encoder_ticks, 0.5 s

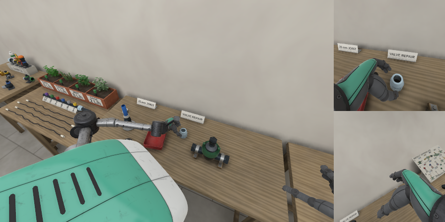R joints 6 45 52 138 -106 66 -114, 441 -331 316, 61 70 -37, 79 -54 28, 96, tips 15 -12 123, 21 106 124, 4 106 125, -13 107 122, -28 104 102. L joints 93 61 -90 122 35 -69 127, 572 168 56, 39 -42 -82, -74 -67 -1, 64, tips 15 -7 124, 23 -86 125, 6 -87 125, -10 -40 66, -22 -39 60. Torso joints 194. Base. Camera 80 -144 748, 57 46 -68, 60 -80 -4
2117,2558,2634,3621,847,2804,748,96,15,-12,123,21,106,124,4,106,125,-13,107,122,-28,104,102,3102,2743,1020,3439,2441,1258,3487,64,15,-7,124,23,-86,125,6,-87,125,-10,-40,66,-22,-39,60,194,0,0,2048

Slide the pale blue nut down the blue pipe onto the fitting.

2117,2558,2635,3621,847,2804,748,96,15,-12,123,21,106,124,4,106,125,-13,107,122,-28,104,102,3060,2682,1007,3377,2389,1276,3515,54,15,-13,124,23,-81,125,6,-82,125,-10,-40,66,-21,-39,59,194,0,0,2048
